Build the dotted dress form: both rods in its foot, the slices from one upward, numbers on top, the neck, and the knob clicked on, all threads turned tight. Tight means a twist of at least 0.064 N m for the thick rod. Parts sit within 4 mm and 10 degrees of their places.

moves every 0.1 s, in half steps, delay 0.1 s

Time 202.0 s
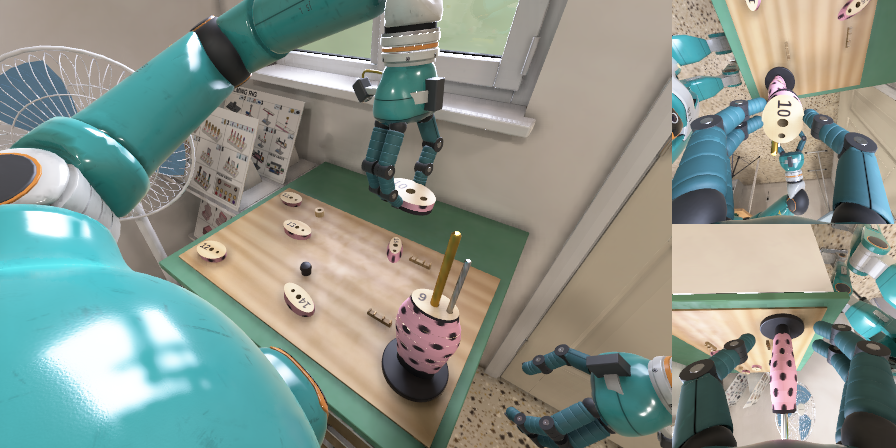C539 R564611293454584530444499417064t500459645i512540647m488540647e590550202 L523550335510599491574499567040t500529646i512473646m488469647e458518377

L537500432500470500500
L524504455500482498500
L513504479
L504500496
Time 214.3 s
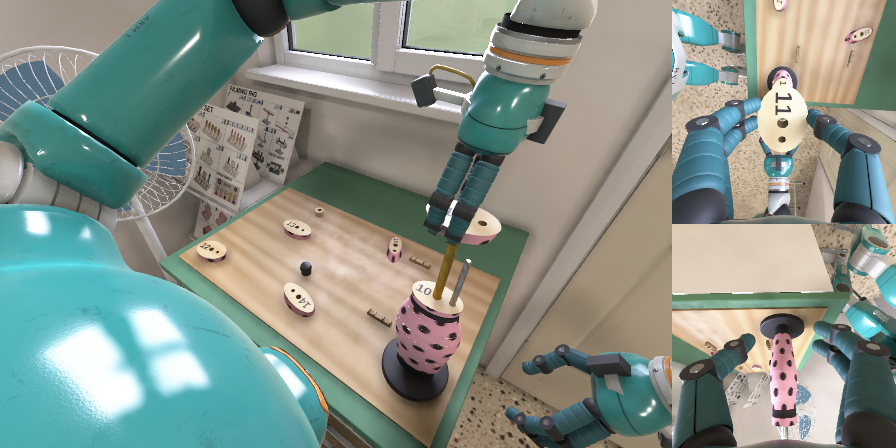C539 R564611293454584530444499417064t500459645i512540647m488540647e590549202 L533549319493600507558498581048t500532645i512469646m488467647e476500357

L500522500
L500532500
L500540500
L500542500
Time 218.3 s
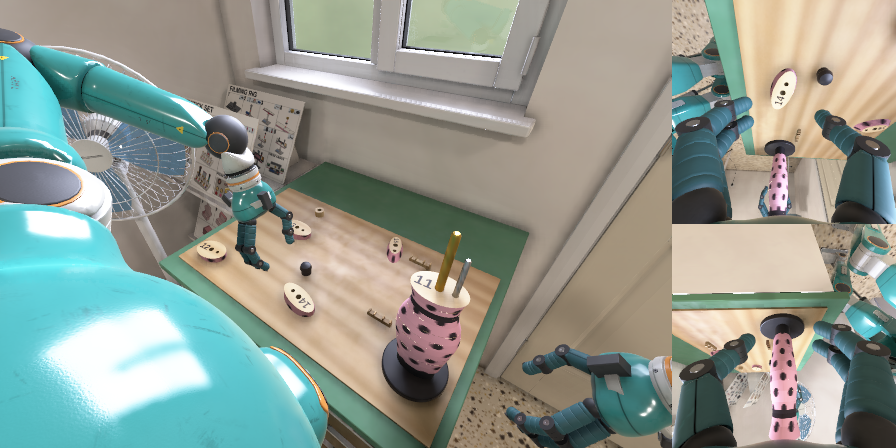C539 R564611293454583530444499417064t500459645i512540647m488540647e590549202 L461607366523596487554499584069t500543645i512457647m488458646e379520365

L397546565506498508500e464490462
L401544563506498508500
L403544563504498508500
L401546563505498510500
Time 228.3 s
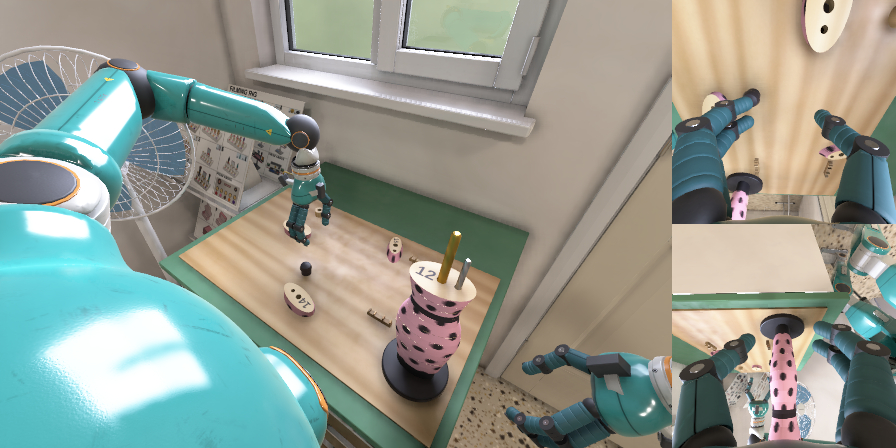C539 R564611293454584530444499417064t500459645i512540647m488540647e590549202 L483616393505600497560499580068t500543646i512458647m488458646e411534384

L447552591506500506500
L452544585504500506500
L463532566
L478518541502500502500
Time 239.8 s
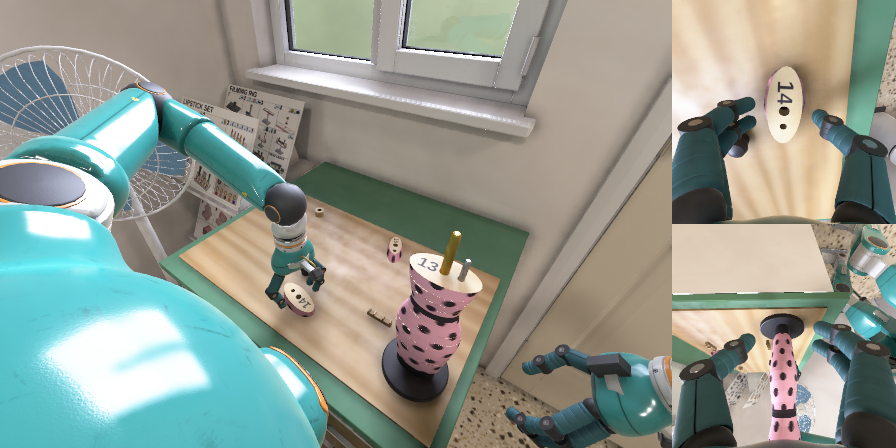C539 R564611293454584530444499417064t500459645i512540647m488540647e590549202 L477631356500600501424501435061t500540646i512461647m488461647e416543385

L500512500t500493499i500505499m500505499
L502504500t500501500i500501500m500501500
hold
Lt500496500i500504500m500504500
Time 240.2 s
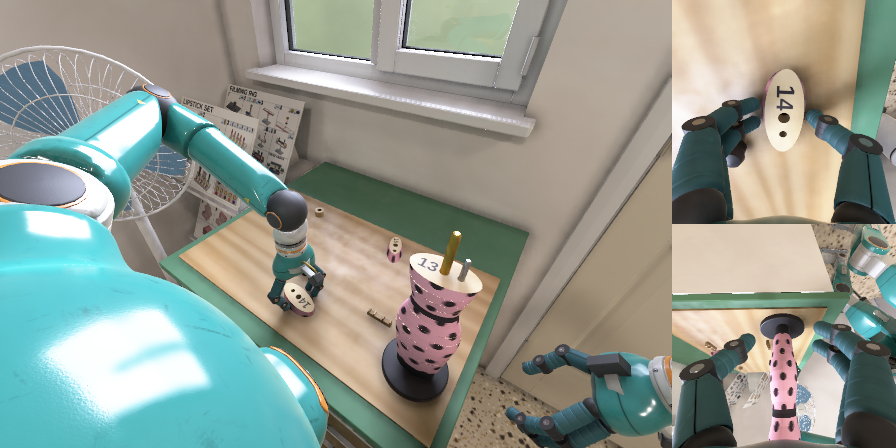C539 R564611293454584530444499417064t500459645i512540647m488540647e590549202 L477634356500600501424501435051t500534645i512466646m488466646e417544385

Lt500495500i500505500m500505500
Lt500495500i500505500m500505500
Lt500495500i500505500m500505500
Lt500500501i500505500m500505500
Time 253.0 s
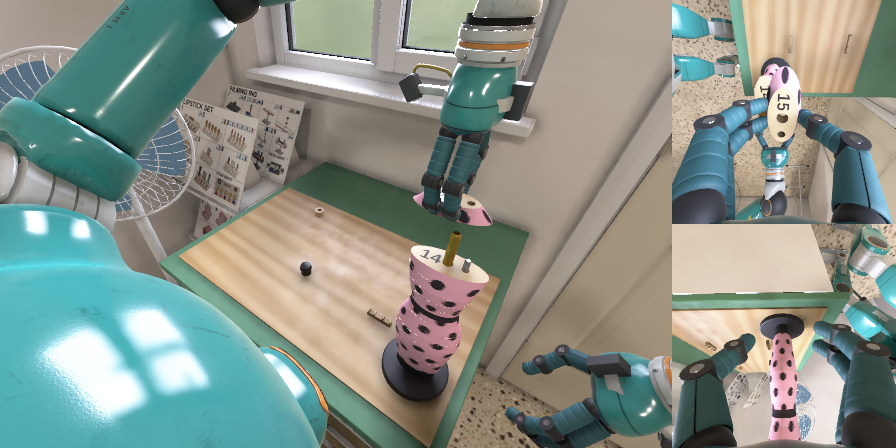C539 R564611293454584530444499417064t500459645i512540647m488540647e590549202 L534549324502600498561500579029t500522645i512476646m488476646e468496361

L499502478
hold
L500500500498500500500
hold
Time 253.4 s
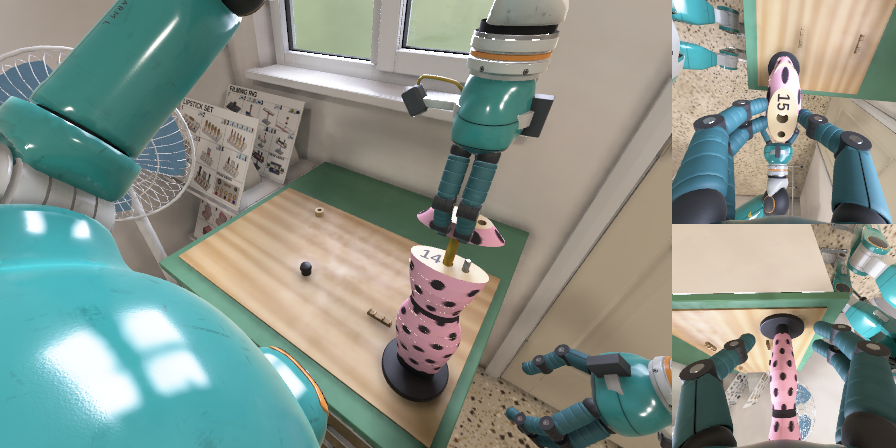C539 R564611293454584530444499417064t500459645i512540647m488540647e590549202 L534549318502600499557500582029t500522645i512476646m488476646e470495358

hold
L500504500500500502500
L500508500502500502500
L500512500502500502500
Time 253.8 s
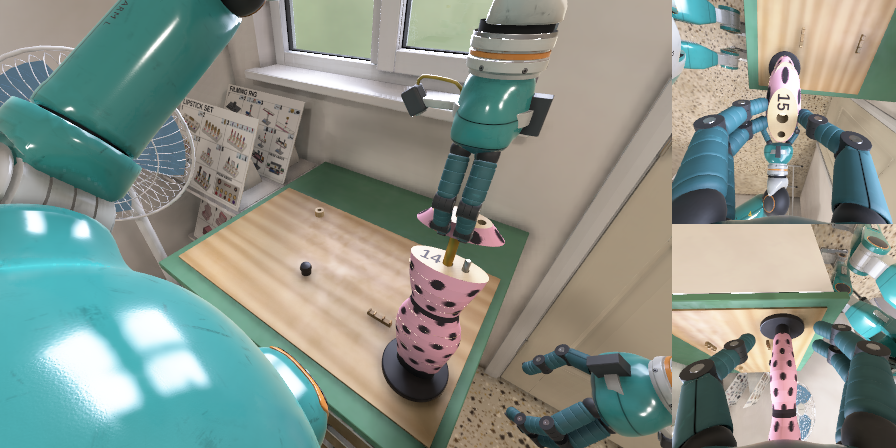C539 R564611293454584530444499417064t500459645i512540647m488540647e590549202 L534550318502600498557501582029t500522645i512476646m488476646e470495358

L500516500
L500526500
L500534500
L500536500
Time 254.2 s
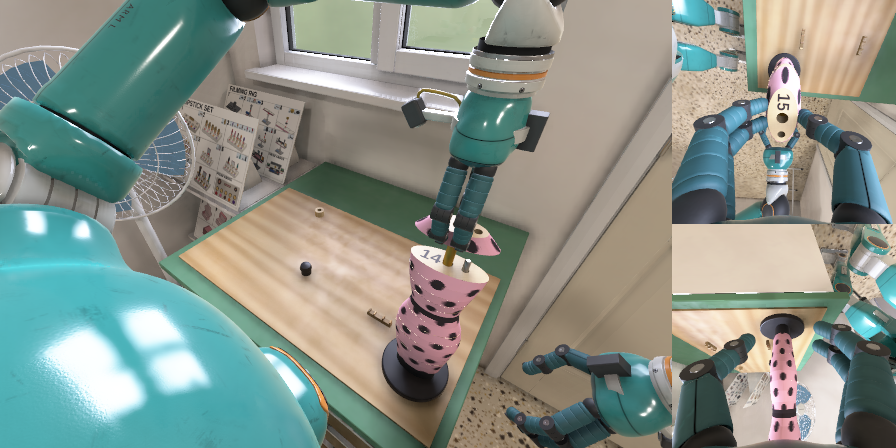C539 R564611293454584530444499417064t500459645i512540647m488540647e590549202 L534554318501600499557500582029t500522645i512476646m488476646e471497359

L500534500
L500530500
L500526500t500482494i500516495m500516495
L500520500t500494499i500505499m500505499
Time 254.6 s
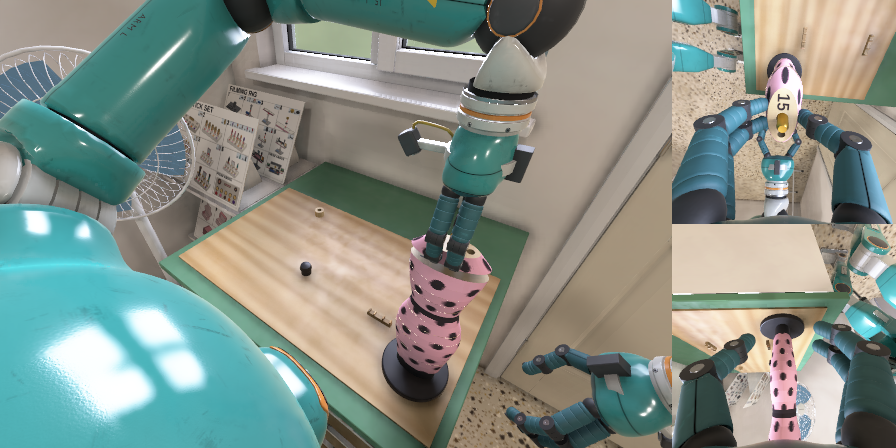C539 R564611293454584530444499417064t500459645i512540647m488540647e590549202 L534561318501600499557500582029t500522645i512476646m488476646e472500360

L500512500t500501500i500499500m500499500
Lt500502500i500498500m500498500
L500502500t500502499i500497500m500496500
Lt500503499i500496500m500496500
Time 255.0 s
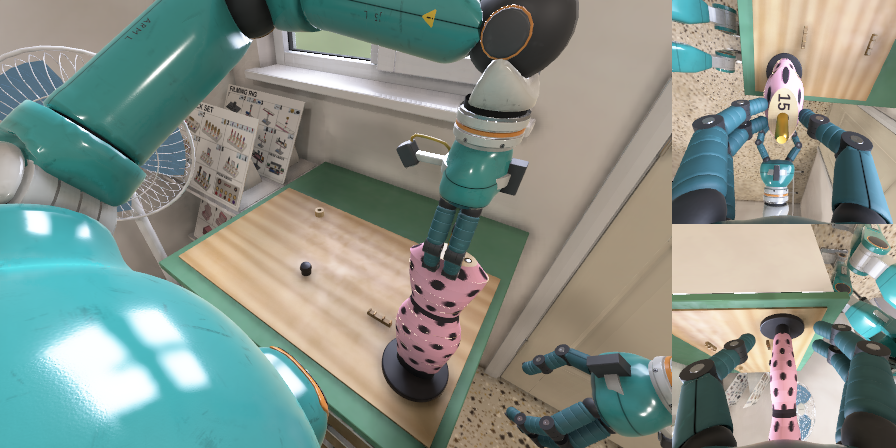C539 R564611293454584530444499417064t500459645i512540647m488540647e590549202 L534564318501600499557500582033t500525645i512474646m488474646e473501360

Lt500509500i500493500m500493500
Li500495500m500495500
Lt500505501
L498500502
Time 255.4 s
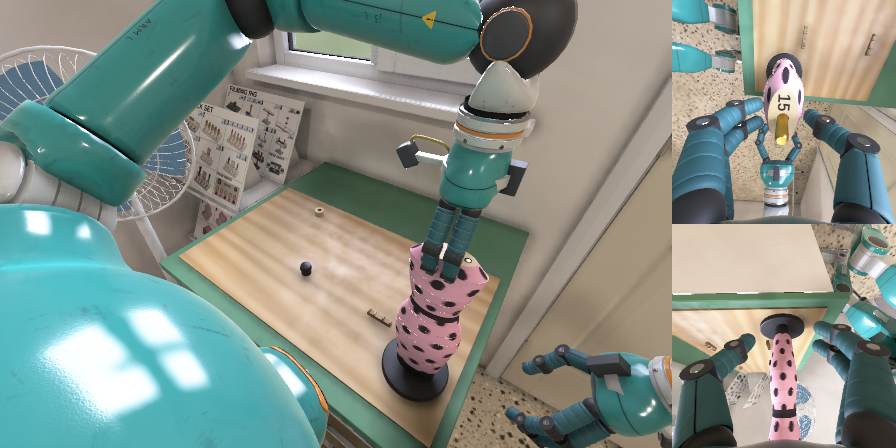C539 R564611293454584530444499417064t500459645i512540647m488540647e590549202 L534564318501600499557500582047t500532645i512468646m488468646e473501361

L485498511i500499500
L467496524t500496500i500504500m500504500
L438496545t500495500i500505500m500505500e436492535
L419500564t500495500e410496547
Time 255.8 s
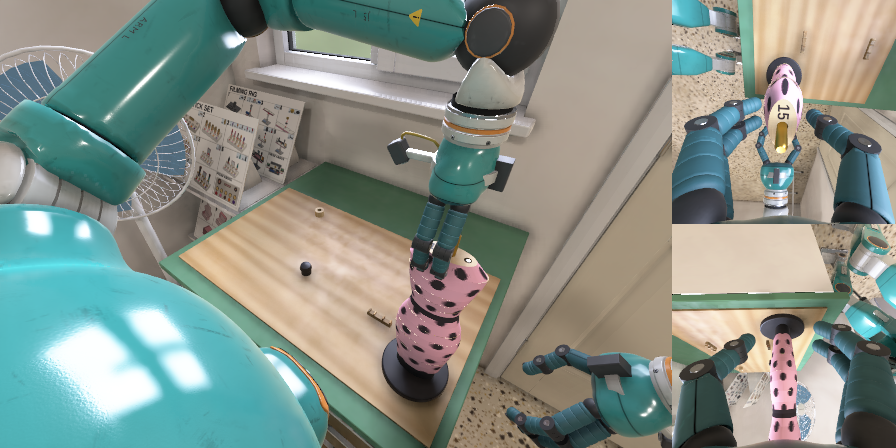C539 R564611293454583530444499417064t500459645i512540647m488540647e590549202 L531564321501600499557500582048t500533646i512468646m488468646e469501363

L420512578t500497499i500502500m500502500
L432530590t500491498i500506499m500506499
L453550597t500498500i500501500m500501500
L467562602502502502500t500495499i500504499m500504499
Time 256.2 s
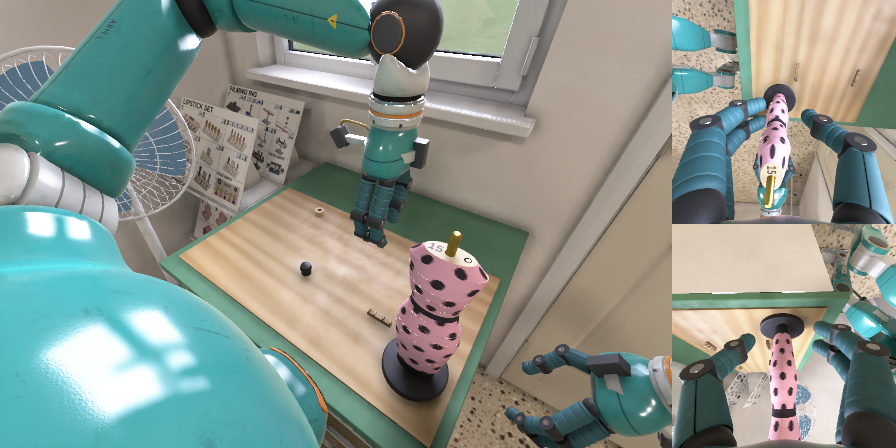C539 R564611293454583530444499417064t500459645i512540647m488540647e590549202 L514567337502600499557500582036t500526645i512473646m488473646e449503374

L471568604t500504501i500498501m500499501
L471566606e449534521
L469568606
L469568608
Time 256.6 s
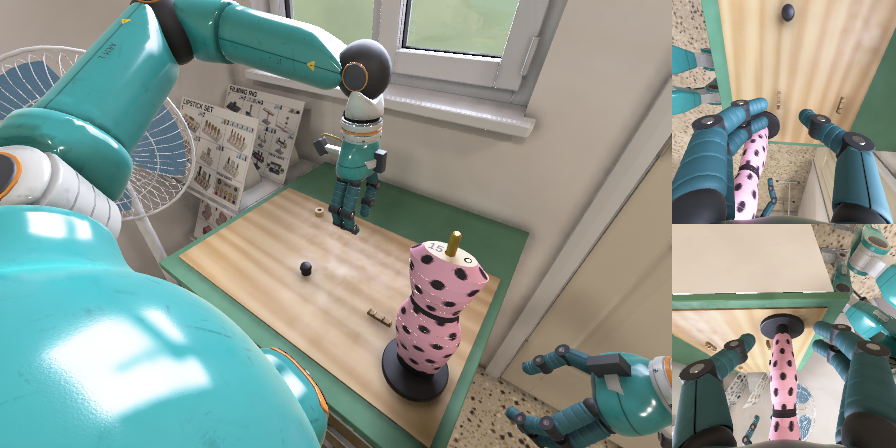C539 R564611293454583530444499417064t500459645i512540647m488540647e591549202 L507581360501600499557500582035t500526645i512474647m488474647e436512380

L469570608
L471568606
L471568606
L469568606e486528507
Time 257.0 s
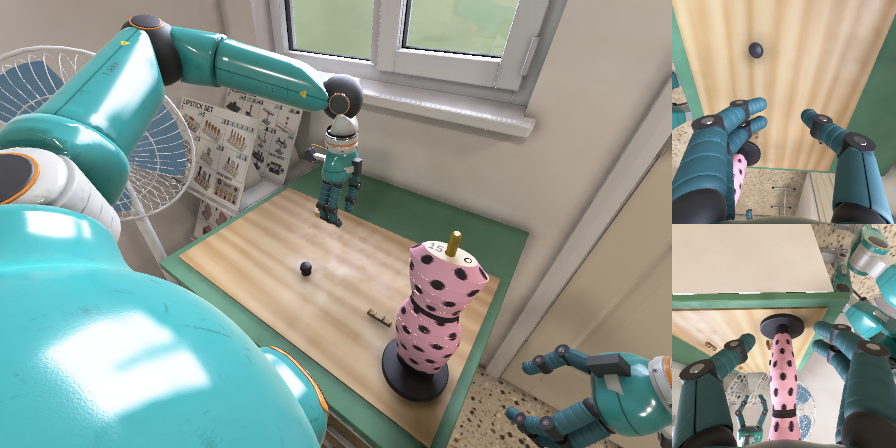C539 R564611293454584530444499417064t500459645i512540647m488540647e590549202 L500596383500600499557500582037t500528645i512473647m488473647e428521383

L469568606
L473564603
L471566604
L471566606
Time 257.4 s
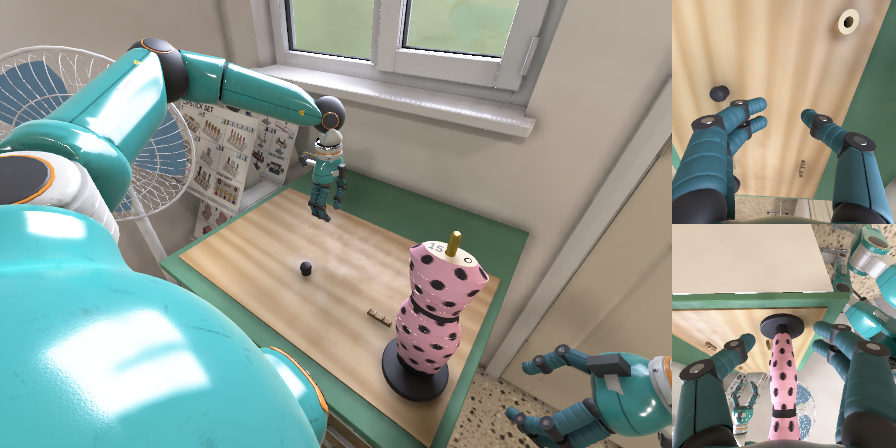C539 R564611293454584530444499417064t500459645i512540647m488540647e590549202 L493611407500600499557501582037t500528645i512473647m488473647e427528385

L471560604502502500500
L473550598
L482534573
L488520549
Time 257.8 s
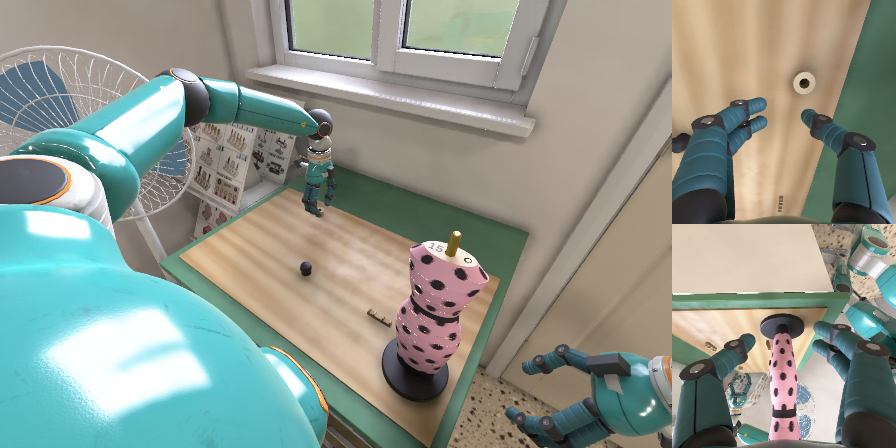C539 R564611293454584530444499417064t500459645i512540647m488540647e590549202 L487624429500600499558501582037t500528645i512473647m488473647e432539386

L495508524
hold
L502500500
hold
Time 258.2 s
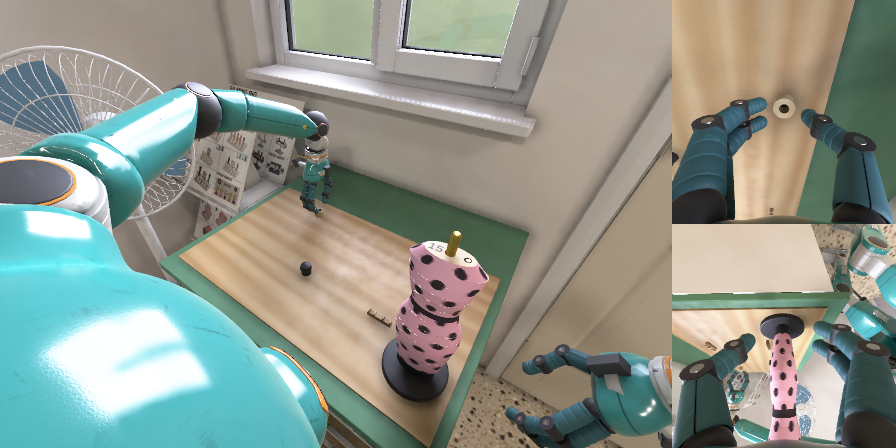C539 R564611293454584530444499417064t500459645i512540647m488540647e590549202 L485627436500600500558500582037t500528645i512473647m488473647e435544386

hold
L500504500
L500512500
L502520500502498500500
L502524500t500496500i500504500m500504500
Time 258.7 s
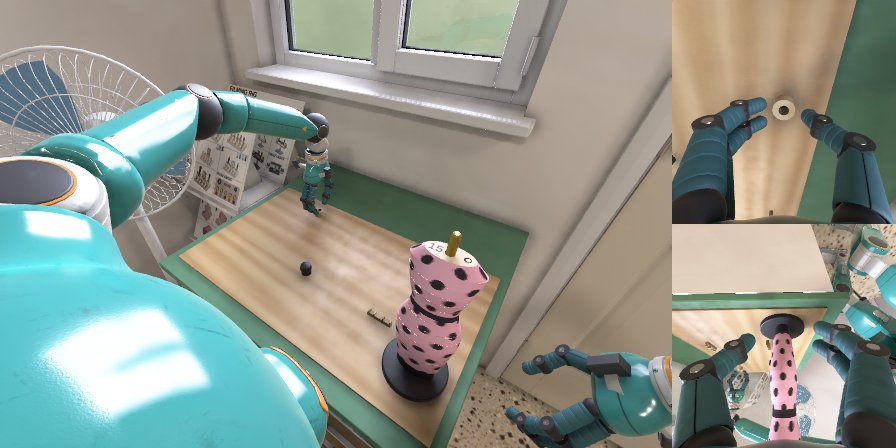C539 R564611293454584530444499417064t500459645i512540647m488540647e590549202 L485629436500600501557499582037t500528645i512473647m488473647e436545386

L500522500t500497499i500503499m500503499
L500514500t500497500i500504500m500503500
L500506500t500498499i500502499m500502499
Lt500495499i500504499m500504499
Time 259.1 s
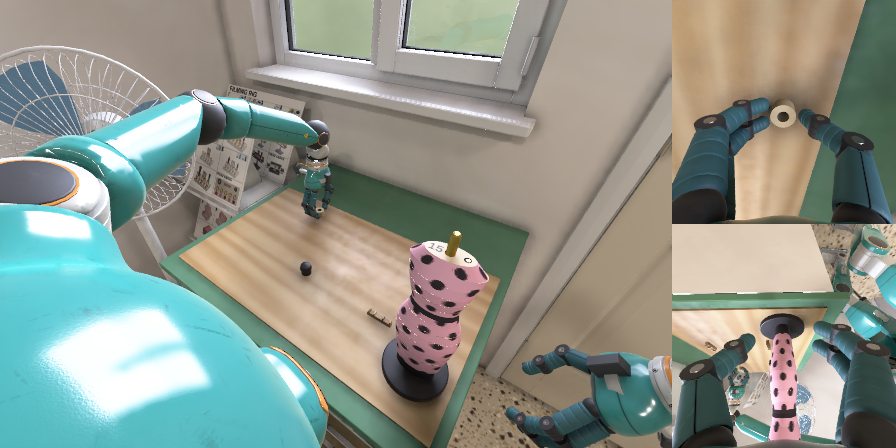C539 R564611293454584530444499417064t500459645i512540647m488540647e590549202 L485632436500600501557499582031t500525645i512476647m488476647e437547386

L500502500t500499500i500501500m500501500
Lt500497500i500503500m500503500
Lt500497501i500503501m500503501
Li500504501m500504501
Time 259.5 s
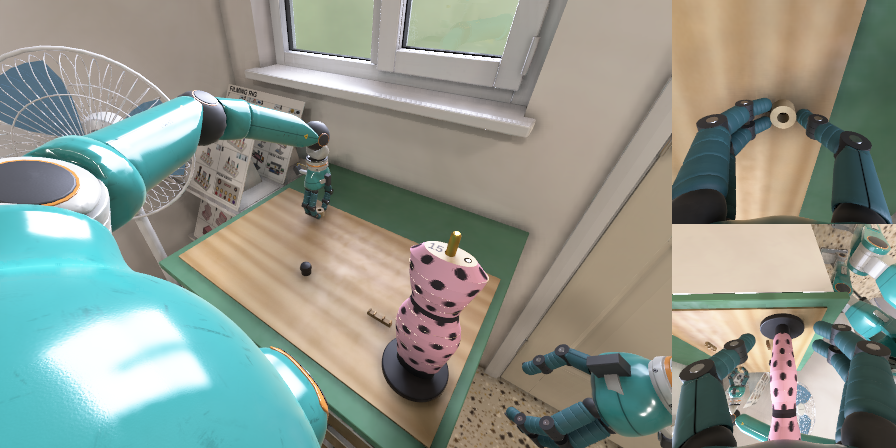C539 R564611293454584530444499417064t500459645i512540647m488540647e590549202 L485633436500600501557499582025t500521645i512479646m488479646e437547386

Lt500497500i500504500m500504500
Lt500501500i500506500m500506500
Lt500499499i500502499m500502499
Lt500494499i500503499m500503499
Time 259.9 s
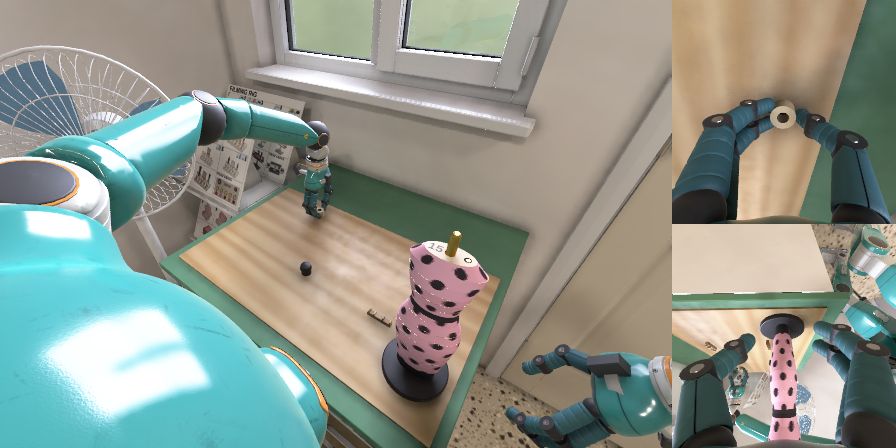C539 R564611293454584530444499417064t500459645i512540647m488540647e590549202 L485633436500600501557499582021t500521645i512483647m488483647e437547386

Lt500490497i500504498m500504498
Lt500490497i500506498m500505498
Li500507498m500507498
L500496500
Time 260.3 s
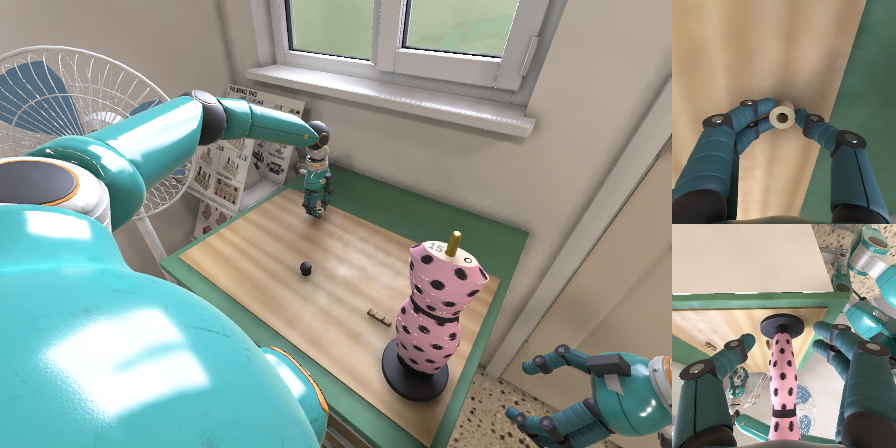C539 R564611293454584530444499417064t500459645i512540647m488540647e590549202 L485633436500600501557499582019t500518645i512483647m488483647e437547386

L502484496
L505470486
L514448463
L525430441e474438499
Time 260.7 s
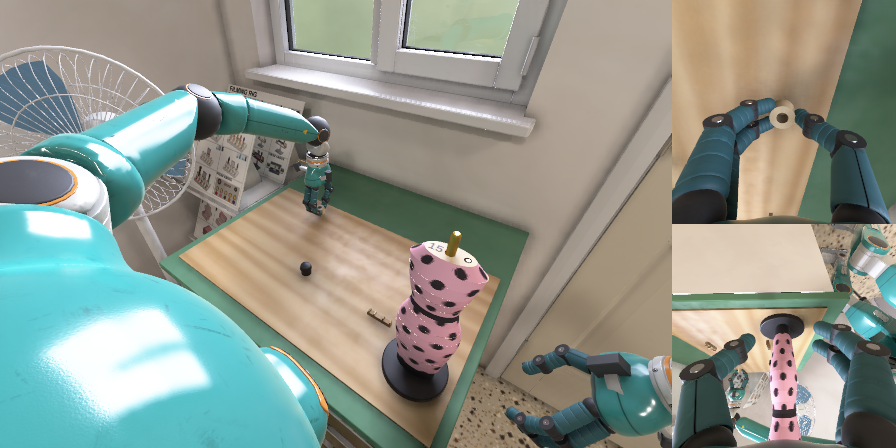C539 R564611293454583530444499417064t500459645i512540647m488540647e590549202 L486628434500600501557499582018t500518645i512483647m488483647e435544386

L532424422
L537424408
L539424406
L539424406
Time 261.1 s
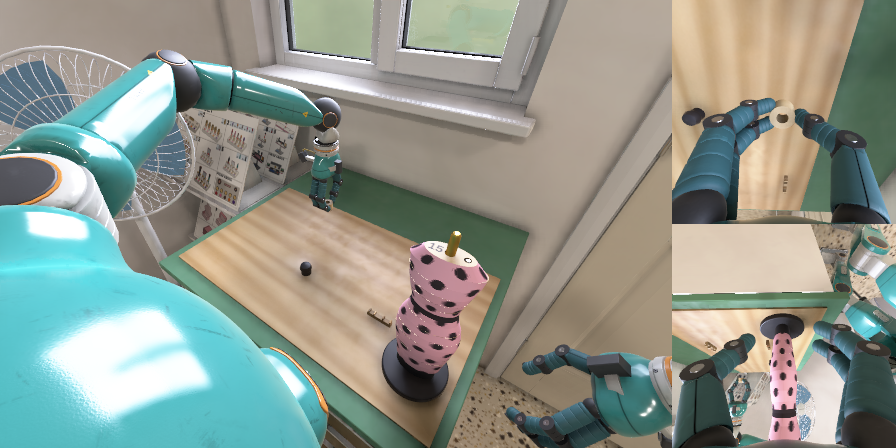C539 R564611293454583530444499417064t500459645i512540647m488540647e591549202 L493611416500600502557498582018t500518645i512483647m488483647e430531385

L537426406
L539424406
L539424406e519460489
L539424406e523456487
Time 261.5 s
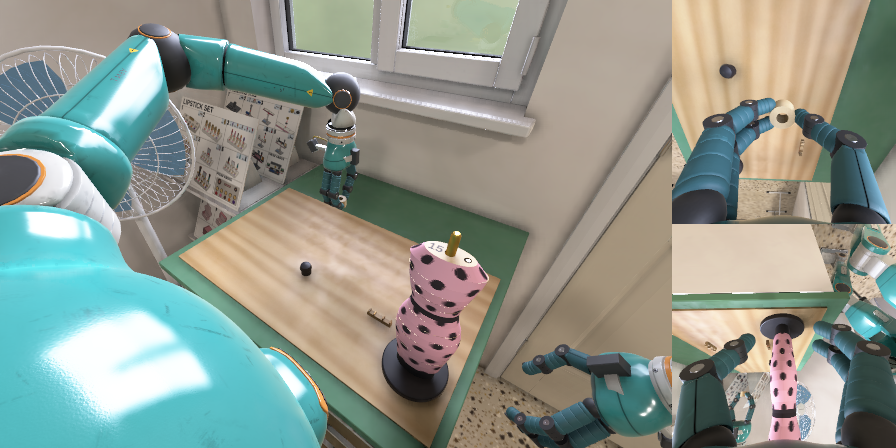C539 R564611293454583530444499417064t500459645i512540647m488540647e591549202 L502595395501600502557498582018t500518645i512483647m488483647e429523384

L537426408
L537428408
L539426408
L539426406
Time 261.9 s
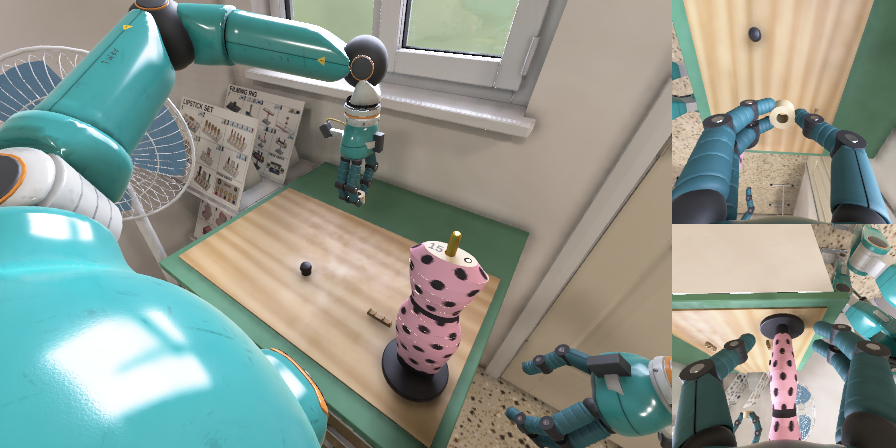C539 R564611293454584530444499417064t500459645i512540647m488540647e591549202 L512576372501600502557498582018t500518645i512483647m488483647e438512380

L537426406
L539424406e552452467
L539424406
L539426406
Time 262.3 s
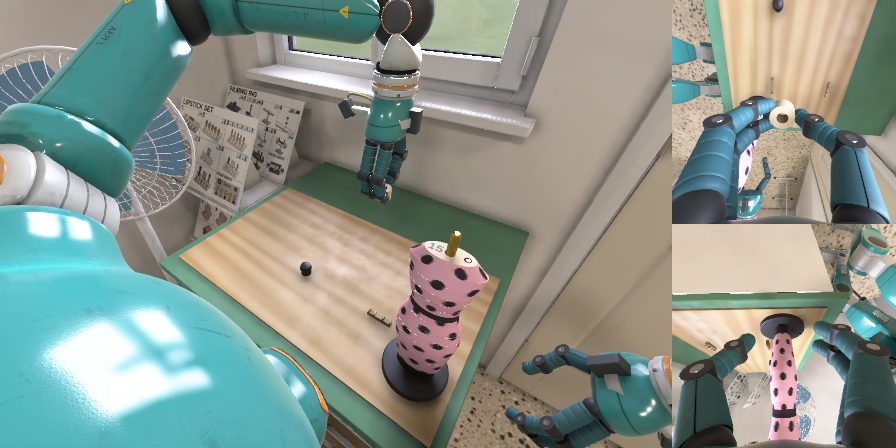C539 R564611293454584530444499417064t500459645i512540647m488540647e590549202 L520559351501600501557498582018t500518645i512483647m488483647e449502373

L539436404
L539448402
L541470400
L539492404
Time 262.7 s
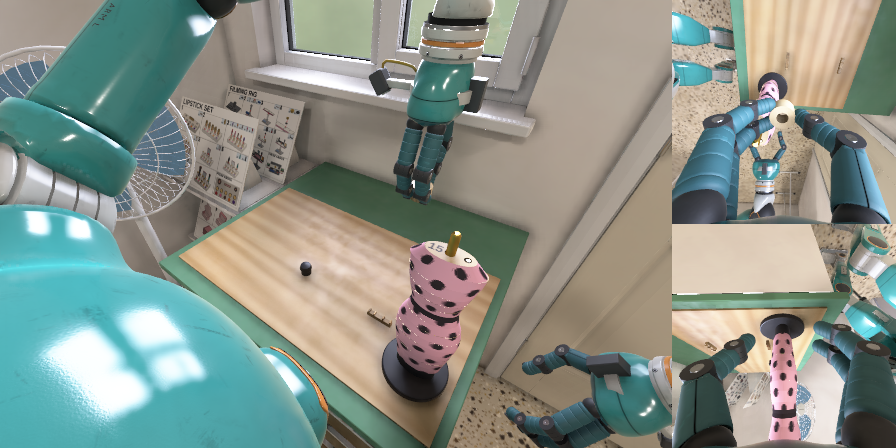C539 R564611293454584530444499417064t500459645i512540647m488540647e591549202 L529548330500600501557499582018t500518645i512483647m488483647e463495363

L530502424
L520504453e529490471
L509502480
hold
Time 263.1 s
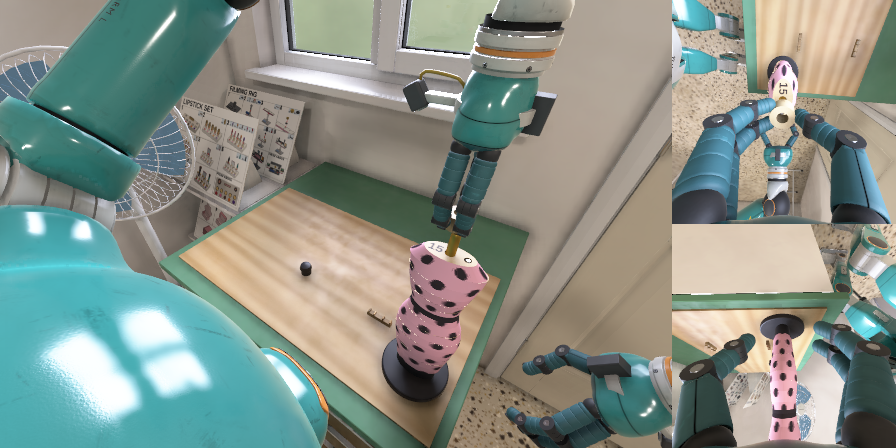C539 R564611293454583530444499417064t500459645i512540647m488540647e591549202 L534549318500600501557499582018t500518645i512483647m488483647e470493357

L500500500
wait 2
L502504502
L502506502
L502510502
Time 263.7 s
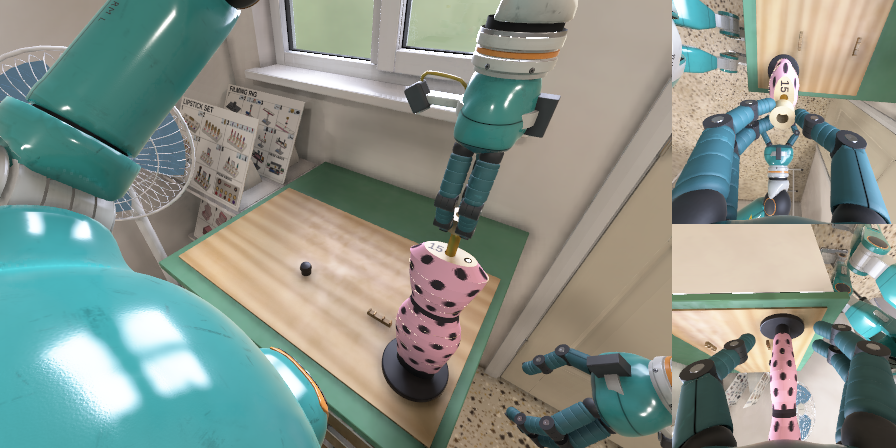C539 R564611293454584530444499417064t500459645i512540647m488540647e591549202 L534549318501600501557499582018t500518645i512483647m488483647e471493356

L500514502
L500520500
L500524500
L500532500
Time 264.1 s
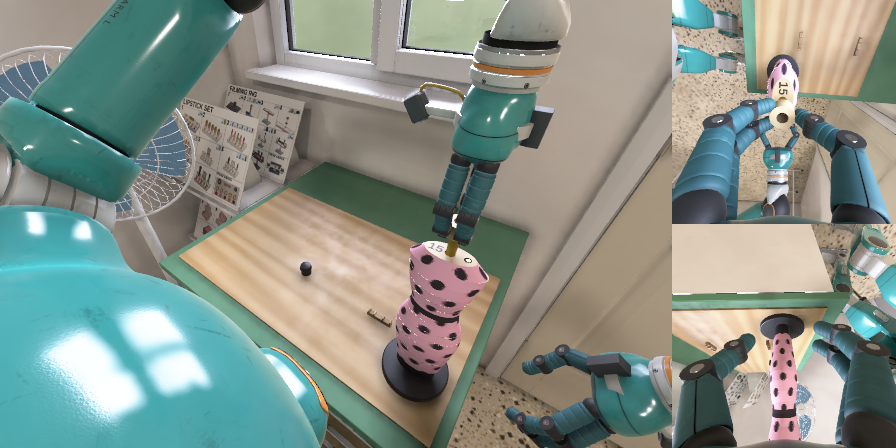C539 R564611293454584530444499417064t500459645i512540647m488540647e591549202 L534552318501600501557499582018t500518645i512483647m488483647e471494357

L500534500t500494498i500505498m500505498
L500526500t500498499i500502499m500502499
L500516500t500501500i500499500m500499500
Lt500502500i500498500m500498500
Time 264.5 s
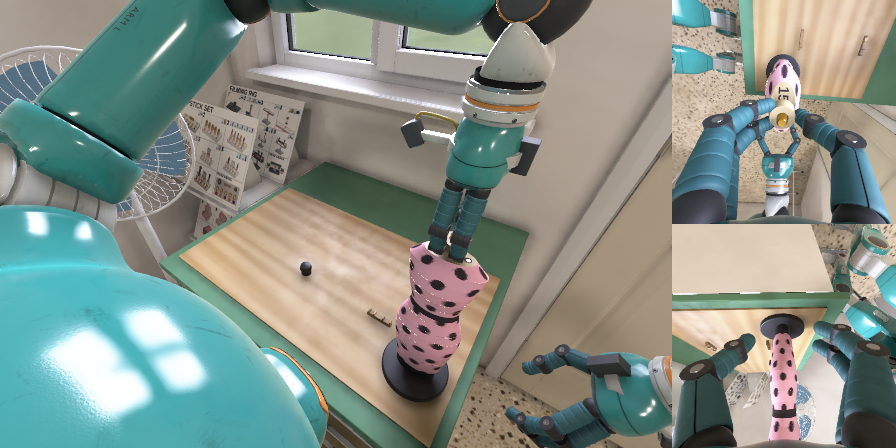C539 R564611293454584530444499417064t500459645i512540647m488540647e591549202 L534559318501600501557499582019t500519645i512482647m488483647e472497358

Lt500503500i500497500m500497500
Lt500504500i500496500m500496500
Lt500506500i500493500m500493500
hold
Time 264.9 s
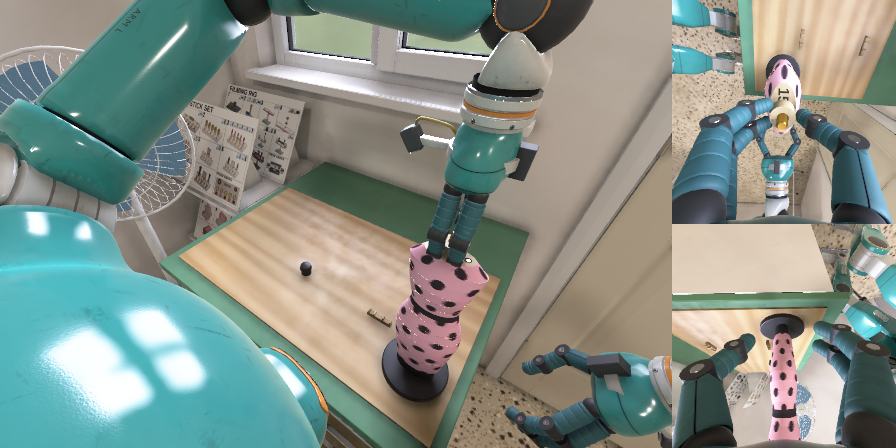C539 R564611293454584530444499417064t500459645i512540647m488540647e591549202 L535559318501600501557499582026t500522645i512479647m488480647e472497358

hold
L487500511i500499500m500499500
L471500521t500503500i500498500m500498500
L450502539t500502500m500498500
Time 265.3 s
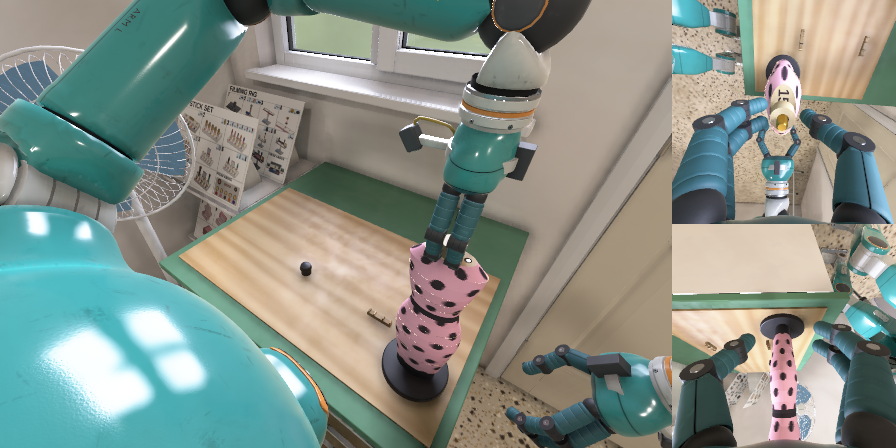C539 R564611293454583530444499417064t500459645i512540647m488540647e591549202 L533559319501600501557499582035t500527645i512474647m488474647e471497359

L435512551
L429534562
L435556565
L441572563e438532541
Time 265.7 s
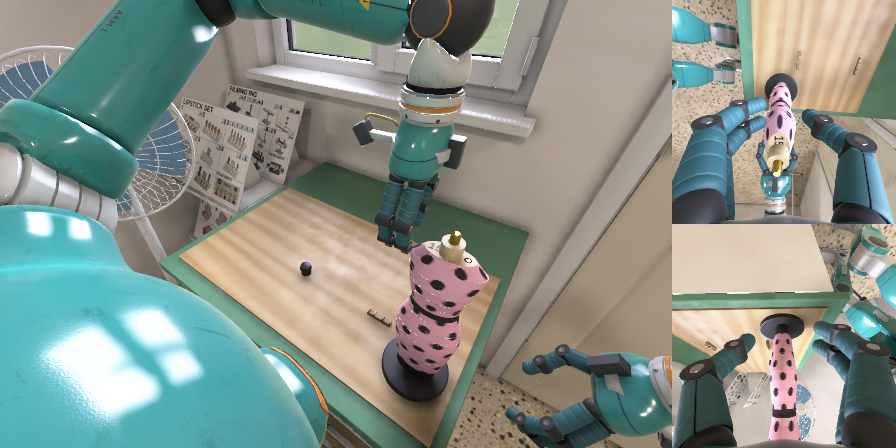C539 R564611293454583530444499417064t500459645i512540647m488540647e590549202 L521563329501600501557499582039t500529645i512472647m488472647e457499368

L445580563e440536537
L447582563e442538533
L447584563
L447582563
